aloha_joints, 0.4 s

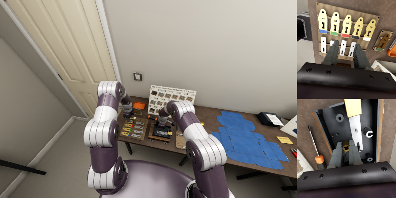R joints -26 49 25 75 0 30 -63, 468 7 960, 0 0 -100, -100 3 0, 17. L joints 13 33 26 91 0 30 -102, 459 278 1031, 0 0 -100, 100 2 0, 38. Torso joints 866. Base. Camera 23 19 1745, 69 15 -70, 22 -98 0
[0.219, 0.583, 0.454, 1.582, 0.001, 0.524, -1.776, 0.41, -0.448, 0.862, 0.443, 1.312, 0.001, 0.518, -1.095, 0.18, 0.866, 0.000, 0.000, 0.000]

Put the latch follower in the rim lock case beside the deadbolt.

[0.219, 0.583, 0.454, 1.582, 0.001, 0.524, -1.776, 0.41, -0.447, 0.864, 0.441, 1.309, 0.000, 0.523, -1.014, 0.13, 0.866, 0.000, 0.000, 0.000]
